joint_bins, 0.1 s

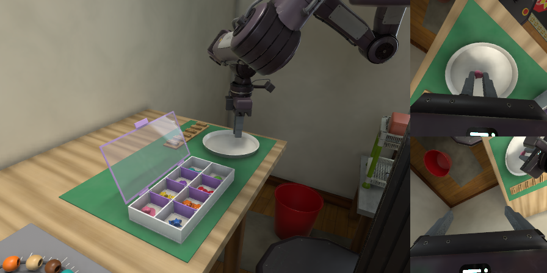R joints 0 13 -34 133 1 -114 50, 377 -75 1065, 26 -4 -97, 25 97 2, 110. L joints 23 31 -53 92 -79 -53 169, 360 137 828, 0 0 -100, -67 74 0, 17. Torso joints 871. Camera -19 819 1169, 54 -73 -42, -79 -61 3

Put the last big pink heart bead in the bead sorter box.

128 128 128 128 128 128 128 255 124 142 132 136 133 135 114 0 128
